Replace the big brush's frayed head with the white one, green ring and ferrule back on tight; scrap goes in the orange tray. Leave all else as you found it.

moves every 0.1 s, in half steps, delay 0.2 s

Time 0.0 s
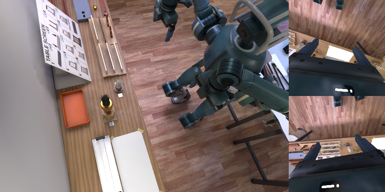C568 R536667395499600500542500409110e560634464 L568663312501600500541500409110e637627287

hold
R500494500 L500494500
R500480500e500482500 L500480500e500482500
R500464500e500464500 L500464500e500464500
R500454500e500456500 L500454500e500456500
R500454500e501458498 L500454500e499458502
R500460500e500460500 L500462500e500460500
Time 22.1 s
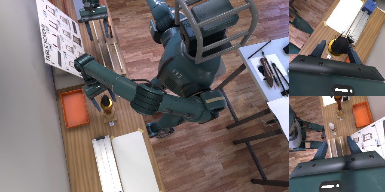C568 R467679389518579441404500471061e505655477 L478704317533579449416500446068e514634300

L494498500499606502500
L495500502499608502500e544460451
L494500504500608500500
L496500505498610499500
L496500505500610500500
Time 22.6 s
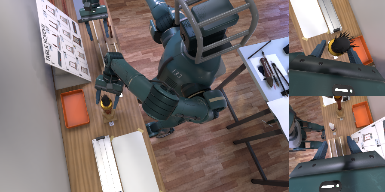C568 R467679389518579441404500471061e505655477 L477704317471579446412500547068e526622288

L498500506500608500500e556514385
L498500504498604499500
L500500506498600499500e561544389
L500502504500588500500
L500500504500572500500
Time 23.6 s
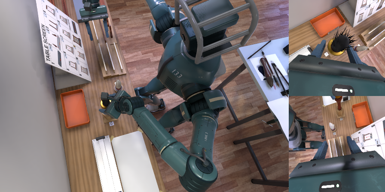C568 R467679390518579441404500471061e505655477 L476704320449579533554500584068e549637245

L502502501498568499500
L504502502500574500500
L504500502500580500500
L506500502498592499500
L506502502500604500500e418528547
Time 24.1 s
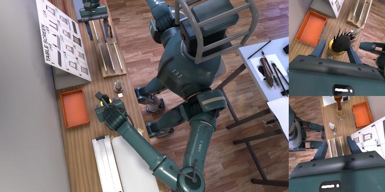C568 R467679389518579441404500471061e505655477 L477704320483579559596499529068e542657239

L506502500500610500500
L505500498500608500500
L505500498500594500500
L503502497500578500500e443500570
L502502496497556501500
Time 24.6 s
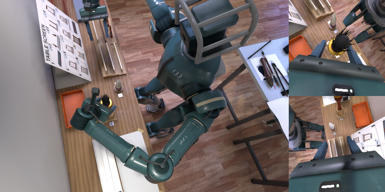C568 R467679389518579441404500471061e505655477 L478704320540578548577500437068e520664257

L501500498497536501460
L501500498500518500460
L501502498500506500460
L500500500499500502460
L500500500499500502490
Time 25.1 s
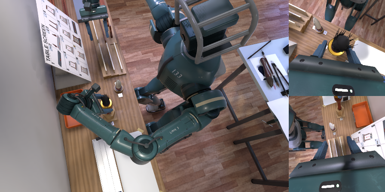C568 R467679389518579441404500471061e505655477 L479704320555578529548500412053e514663265

L500500500500500500490
L500500500500498500490
hold
hold
hold
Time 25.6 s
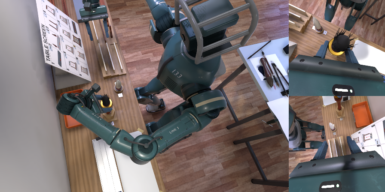C568 R467679389518579441404500471061e505655477 L479704320554579529548500412051e514663265

hold
L500500500500490500500
L499500502500474500500
L499500502500454500500
L497500501500434500500
L497500503499414502500e567488426
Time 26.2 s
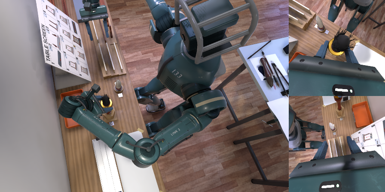C568 R467679389518579441404500471061e505655477 L479704320548579539564500423051e517663260

L495500502499400502500
L493500501499392502500
L494500500500392500500e589470446
L494500500502404501500
L494500498499416502500
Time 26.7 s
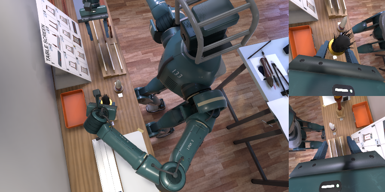C568 R467679389518579441404500471061e505655477 L477704321496579561600499507051e539659241

L494500498500424500500e539444501
L496498498502432501500e530426517
L496498498499438502500
L496498498500440500500
L498500499500440500500e495442539
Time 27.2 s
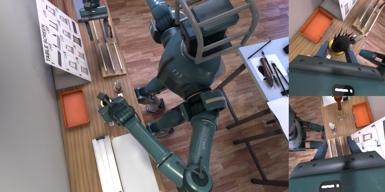C568 R467679389518579441404500471061e505655477 L476704320459579546575500566051e549646240

L499500497500438500500e480474528
L497500497500438500500e465502518
L497498497500436500500e453504526
L498498495501422498500
L500498496501408498500
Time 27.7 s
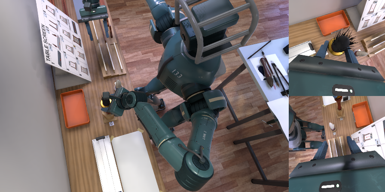C568 R467679389518579441404500471061e505655477 L476704319440579512520500598051e543635250

L500498496500398500500e434454614
L502500494500392500500
L504500495502390501500e445484614
L504500495502390501500
L506500496500390500500
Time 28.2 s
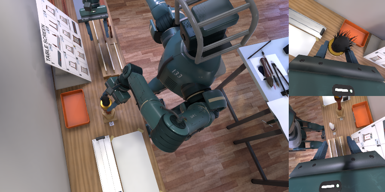C568 R467679389518579441404500471061e505655477 L476704318457579456430501571051e526627279

L505500498499390502500
L507500499499390502500
L507500499500392500500e477520551
L506500500500406500500
L506500502499422502500
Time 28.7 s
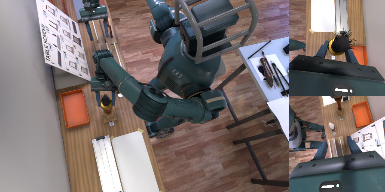C568 R466679389518579441404500471061e505655477 L478704317511578439401501483051e516632294

L504500502500442500500
L502500501500460500517e497504507
L503500499500478500500
hold
hold
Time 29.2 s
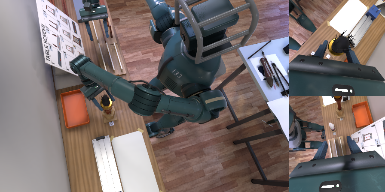C568 R467679389518579441404500471061e505655477 L479703318544578456429500430066e513636300

hold
hold
L498500499500512500500
L498500499499526502500
L498500499499546502500
L496500498500566500500
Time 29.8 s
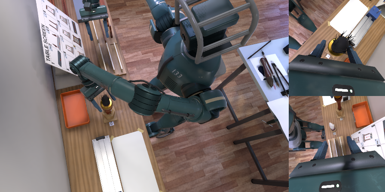C568 R466679389518579441404500471061e505655477 L478704318541578453425500434068e513635300

L496500498500586500500e529460497
L494498500500602500500
L493498501500608500500
L493500501500608500500
L495500502499608502500
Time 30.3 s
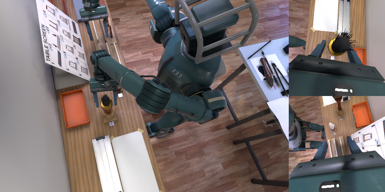C568 R467679390518579441404500471061e505655477 L478704317503578438400500496068e519627299

L496500505499610502500
L496500505500610500500
L498500506498608499500e556514385
L498500506498604499500
L500500506500600500500e561544387
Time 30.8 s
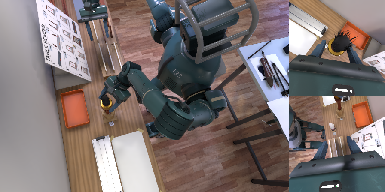C568 R467679389518579441404500471061e505655477 L476704318444578473457500590068e535623270

L500500504500586500500
L500500504499572502500
L501500503497564501500
L500500500498560499500
L501500503500560500500
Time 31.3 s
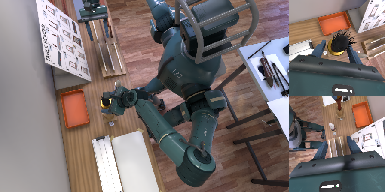C568 R467679389518579441404500471061e505655477 L476704320441578520532500595068e547633250

L501500503500560500500
L502502501497560501500
L502502501497566501500
L504502502498574499500
L504502502500578500500
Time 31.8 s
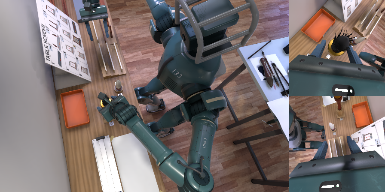C568 R467679389518579441404500471061e505655477 L476704320464579550582500557068e548650239

L506500502499588502500
L506500500497602501500
L504502500497608501500
L504502500500608500500e408512577
L505500498500598500500
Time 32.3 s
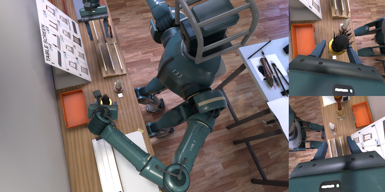C568 R467679389518579441404500471061e505655477 L477703320508579561599500486068e535660243

L505500498497584501500
L503502497497562501500
L501502498497540501460
L501502498497520501460
L500500500498506499460
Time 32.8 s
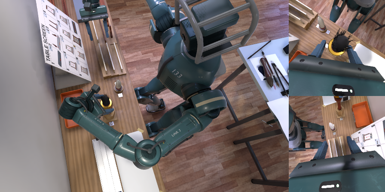C568 R467679390518579441404500471061e505655477 L478703320551579535555501417068e515663262

L500500500500500500460
L500500500500500500490
L500500500500500500490
L500500500500500500490
hold
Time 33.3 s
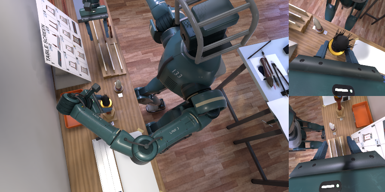C568 R467679389518579441404500471061e505655477 L479704320554579529548500412051e514663265

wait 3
L500500500500488500500
L499500502500470500500
L499500502500448500500e537492452
L497500503500426500500
L495500502502408501500
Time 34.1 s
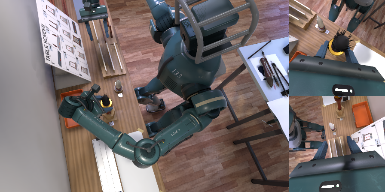C568 R467679389518579441404500471061e505655477 L478704320546579541566500425051e518663259

L495500502502396501500e589486420
L493500501502390501500
L493500501500392500500
L494500500500404500500e570458472
L494498500502418501500
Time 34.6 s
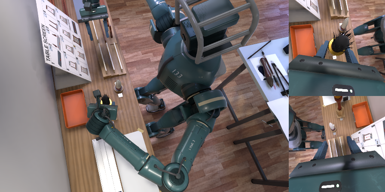C568 R467679389518579441404500471061e505655477 L477704321492579561599500513051e541658240

L494498500502426501500e536438506
L496498500502434501500e526424521
L496498500500440500500
L496498500500442500500
L496498498501440498500e492446540
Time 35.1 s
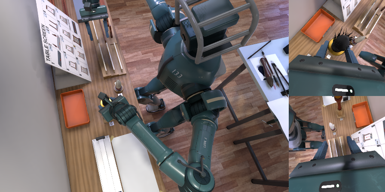C568 R467679389518579441404500471061e505655477 L476704320454579542568501573051e550640243

L496498498503436499500e480464537
L498498499503434499500
L498498499503434499500
L499498497503418499500e453456582
L499498497503398499500
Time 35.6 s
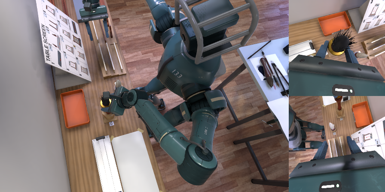C568 R467679389518579441404500471061e505655477 L476704319439579512521501598051e547630253

L499498497503390499500e439464624
L502498496504388502500
L503498497504388502500
L503498499504388502500e451514592
L504498500503388503500
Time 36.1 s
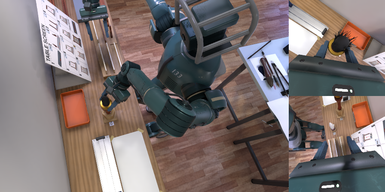C568 R467679389518579441404500471061e505655477 L476703317461579452423501564051e529621287

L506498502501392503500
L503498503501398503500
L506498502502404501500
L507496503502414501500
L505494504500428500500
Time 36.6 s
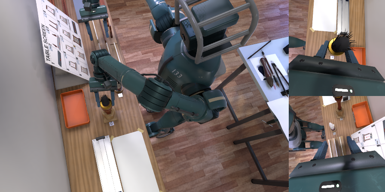C568 R466679389518579441404500471061e505655477 L477703317513579440402500478051e519627301

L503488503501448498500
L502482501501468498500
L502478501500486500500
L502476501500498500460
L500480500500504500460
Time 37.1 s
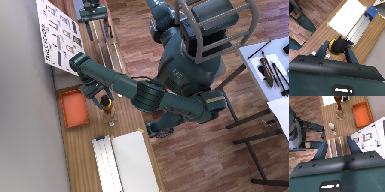C568 R467679389518579441404500471061e505655477 L478699318542579455427500432052e515633302

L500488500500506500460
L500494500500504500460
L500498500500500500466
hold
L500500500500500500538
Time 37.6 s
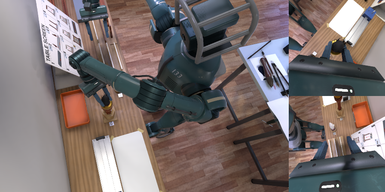C568 R467679389518579441404500471061e505655477 L478696318540579454425500434030e516632302

hold
hold
hold
hold
hold
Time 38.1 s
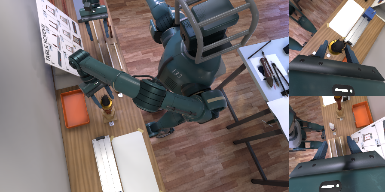C568 R467679389518579441404500471061e505655477 L478696318540579454425500434063e516632302

hold
L500502500
L500506500500502500500
L500514500500504500500
L500520500500506500500
L501524498500508500500
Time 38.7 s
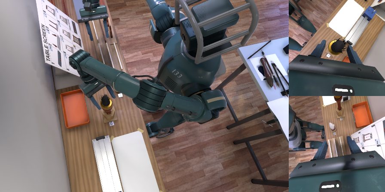C568 R467679389518579441404500471061e505655477 L478697318540579454424500435068e516632302

L501524498501508498500
L498520499500508500500
L498514499
L500506500500502500500
hold
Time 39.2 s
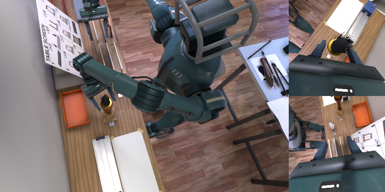C568 R467679389518579441404500471061e505655477 L478703318537579451420500440068e515633302

hold
L500500500500500500460
L500500500500500500460
L500500500500500500460
L500500500500500500460
L500500500500500500460
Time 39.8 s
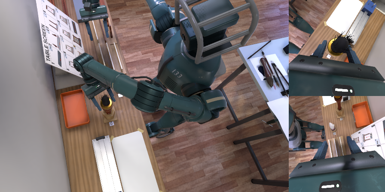C568 R467679389518579441404500471061e505655477 L478703318537579451420500440058e515633302

L500500500500500500490
L500500500500500500490
L500500500500500500490
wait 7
L497500501
hold
hold
L500500500
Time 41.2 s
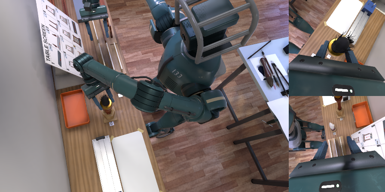C568 R467679389518579441404500471061e505655477 L478703318537579451420500440051e514634302

L500498500500498500500
L500496500500496500500
L500490500500492500500
L500486500500490500500
L500482500500490500500
L500478500
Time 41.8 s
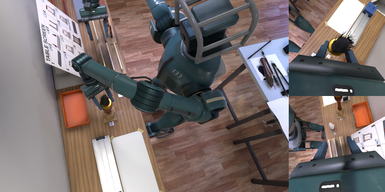C568 R467679389518579441404500471061e505655477 L478702318540579453423500436051e514634302

L500472500500496500500
L500466500
L499480502
L500490500
L500494500
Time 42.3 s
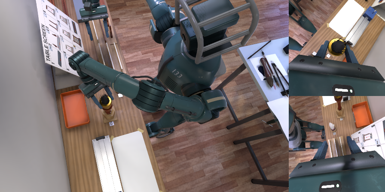C568 R467679389518579441404500471061e505655477 L478697318541579454425500434051e515632302

hold
hold
hold
L500492500500504500500
L500484500500510500500
L500470500499516502500
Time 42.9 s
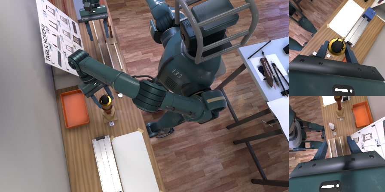C568 R466679389518579441404500471061e505655477 L478695318541579454424501435051e516632302

L500456500500524500500
L498448499500528500500
L498444499498530499500
L501442498498532499500
L502446494500532500500
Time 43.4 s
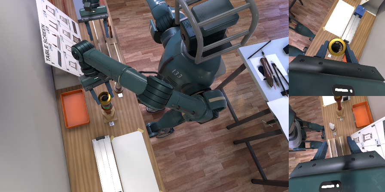C568 R467679389518579441404500471061e505655477 L478683317529579445411500454051e521625302

L508456481500528500500e539464490
R501500498 L516466466500522500500e546460482
R502502490 L527480444500514500500e549464460
R502504479 L535492426500508500500
R504510463 L538498416500506500500
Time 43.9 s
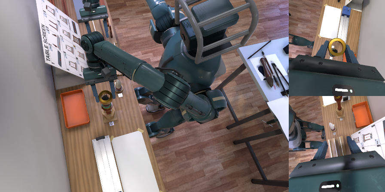C568 R467680389518579441404500471061e505654477 L481672310515579440403500476051e532616297

R507514447 L542500413500506500500
R508516432 L542500413500506500500e550498419
R508516423 L542500413e550504419
R508518421 L542500413498504499500e555506428
R508518421 L542500413498506499500e562510432
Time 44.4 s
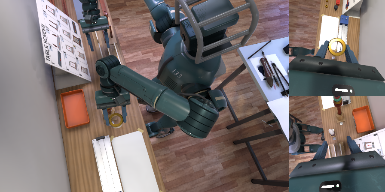C568 R468683373518579442404501471061e498648469 L493673285511579440402500481051e546613275

R508518421 L544500414500506500500e563518431
R507518421 L541500415500504500500e560528427
R507518421 L539500421498504499500e554538431
R508518423 L535500430499504497500e546546435
R506516431 L525498450e532536453
